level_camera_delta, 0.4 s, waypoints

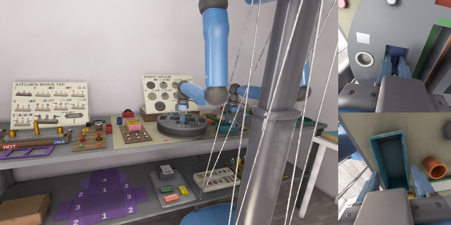R 409 367 1073, 0 100 0, -15 0 99, 68. L 94 354 1016, 1 100 0, 10 0 99, 16. Base. Camera 422, 1 28 96, 100 -4 0

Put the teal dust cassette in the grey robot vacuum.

R500502500500500500484 L500500500 B500500500
